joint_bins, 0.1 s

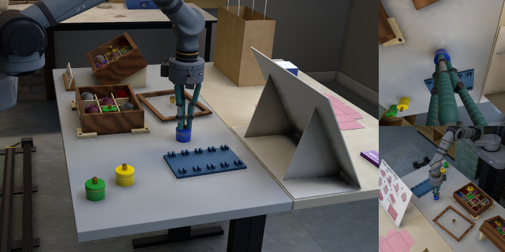R joints 41 -55 55 81 -14 52 -122, 610 5 853, 0 -1 -100, 84 55 0, 16. Torso joints 774. Base. Camera 231 -1197 1435, 28 86 -42, 96 -29 5

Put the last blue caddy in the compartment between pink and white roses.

128 128 128 128 128 128 128 0 128 128 128 128
